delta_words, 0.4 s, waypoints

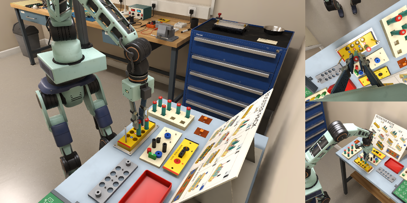R -38 543 664, 0 100 0, 74 0 67, 17. Base. Camera 1488, 1 56 83, 100 -3 0

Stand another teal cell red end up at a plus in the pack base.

R right 1 down 7 tipaway 0 close 8
